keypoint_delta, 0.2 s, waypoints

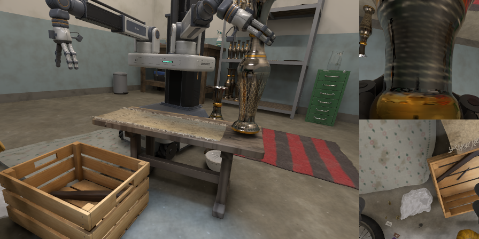R -499 34 846, 0 100 0, 80 0 -60, 126, tips 0 -75 146, 12 74 147, -12 74 147. L 309 -97 698, 80 52 -29, 35 -1 94, 0, tips 0 5 142, 12 -10 145, -12 1 141. Camera 593, 2 29 96, 100 -6 0

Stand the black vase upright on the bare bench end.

R500500500 L499499505500502499500502499t500485492i500505498m500516490
